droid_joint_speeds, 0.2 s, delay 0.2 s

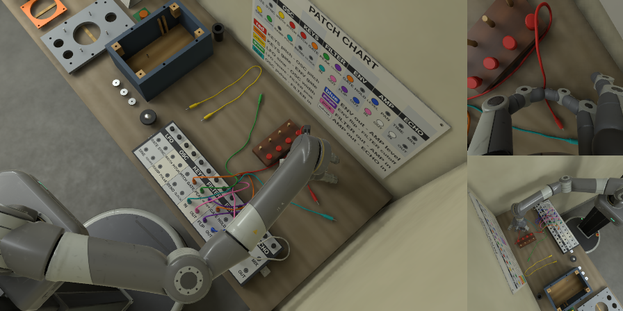R joints 65 108 101 68 101 -97 -95, 703 -340 22, 20 3 -98, 57 -82 9, 0, tips 0 -12 159, 30 95 176, 0 6 162, -30 95 177. Torso joints 875. Base. Camera 311 -425 1184, 23 22 -95, 66 -75 -2

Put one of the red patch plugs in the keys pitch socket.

[0.04, -0.37, -0.55, -0.01, 0.34, 0.46, -0.10, 1.00, 0.000, 0.000, 0.000, 0.000, 0.000, 0.000, 0.000, 0.000, 0.000, 0.000, 0.000, 0.000, -0.001, 0.000, 0.000, 0.00]
